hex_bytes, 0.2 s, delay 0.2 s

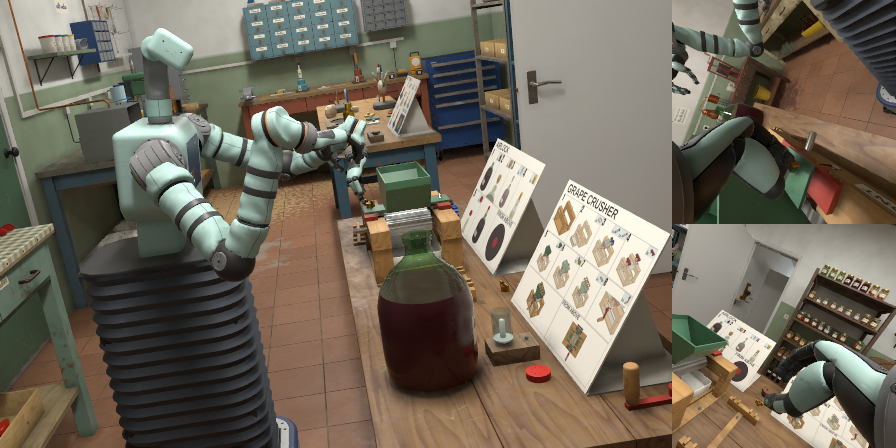R -17 288 1476, 29 86 42, 92 -38 13, 25, tips 13 20 104, 20 58 105, 5 59 105. L 7 465 1837, 24 97 -7, 29 0 96, 0, tips 18 -37 67, 14 -45 106, 5 -37 63. Base. Camera 1409, -4 27 96, 99 15 0

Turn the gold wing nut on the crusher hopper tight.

804801801800800800AFB80080080080080080080080080075E7E0835800800800FFF8008008007F57E6808800800800800800800
